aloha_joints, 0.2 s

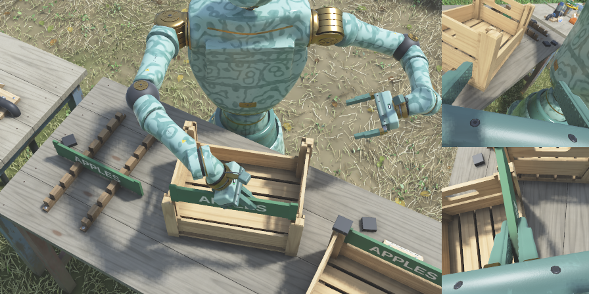R joints 107 17 -91 57 -82 78 -64, 647 -17 271, 12 61 -78, 98 -20 -1, 9. L joints -13 63 31 114 -73 101 -97, 343 311 230, 4 -95 -31, -99 -8 11, 110. Torso joints 284. Base. Camera 1354 -89 1553, -57 0 -82, 2 100 -2
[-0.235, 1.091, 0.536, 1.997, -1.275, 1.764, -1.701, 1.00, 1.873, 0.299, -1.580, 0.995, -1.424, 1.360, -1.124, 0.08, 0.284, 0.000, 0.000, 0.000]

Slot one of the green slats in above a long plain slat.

[-0.235, 1.091, 0.538, 1.998, -1.275, 1.764, -1.701, 1.00, 1.845, 0.310, -1.583, 1.019, -1.431, 1.327, -1.112, 0.00, 0.284, 0.000, 0.000, 0.000]
